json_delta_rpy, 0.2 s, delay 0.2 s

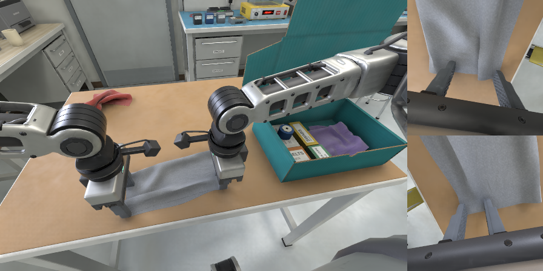R 315 -130 14, 0 0 -100, 99 -12 0, 29. L 333 91 14, -1 0 -100, -99 11 1, 63. Base. Head -17 46. Camera 117 -24 393, 67 -21 -72, -30 -96 0

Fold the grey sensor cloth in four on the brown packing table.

{"right": {"position": {"x": 0.2, "y": 0.7, "z": 4.0}}, "left": {"position": {"x": -0.1, "y": -0.4, "z": 3.0}}}
